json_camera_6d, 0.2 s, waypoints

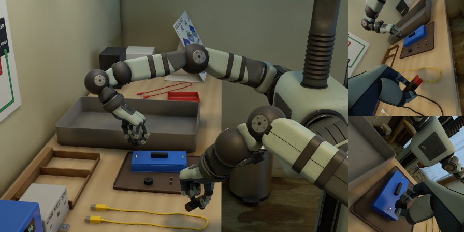R -112 70 1177, 0 91 41, 98 8 -19, 18, tips 13 25 104, 20 55 105, 5 55 105, -9 36 47. L 51 184 871, -1 91 40, 67 30 -67, 5, tips 13 -27 104, 13 -52 105, 5 -38 53, -8 -37 47. Base. Camera 630, 1 -92 -40
{"right": {"position": [-0.112, 0.070, 1.177], "rotation": [0.208, -0.399, 0.893, 0.978, 0.082, -0.191], "gripper": 0.018, "thumb": [0.013, 0.025, 0.104], "index": [0.020, 0.055, 0.105], "middle": [0.005, 0.055, 0.105], "ring": [-0.009, 0.036, 0.047]}, "left": {"position": [0.051, 0.184, 0.871], "rotation": [0.740, -0.267, 0.618, 0.673, 0.304, -0.674], "gripper": 0.005, "thumb": [0.013, -0.027, 0.104], "index": [0.013, -0.052, 0.105], "middle": [0.005, -0.038, 0.053], "ring": [-0.008, -0.037, 0.047]}, "base": [0.000, 0.000, 0.000]}

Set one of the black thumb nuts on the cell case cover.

{"right": {"position": [-0.112, 0.075, 1.179], "rotation": [0.208, -0.399, 0.893, 0.978, 0.081, -0.191], "gripper": 0.003, "thumb": [0.014, 0.037, 0.100], "index": [0.019, 0.050, 0.104], "middle": [0.005, 0.048, 0.102], "ring": [-0.009, 0.036, 0.047]}, "left": {"position": [0.051, 0.184, 0.871], "rotation": [0.737, -0.264, 0.622, 0.675, 0.306, -0.671], "gripper": 0.000, "thumb": [0.015, -0.043, 0.098], "index": [0.015, -0.038, 0.099], "middle": [0.005, -0.037, 0.053], "ring": [-0.008, -0.037, 0.047]}, "base": [0.000, 0.001, 0.000]}
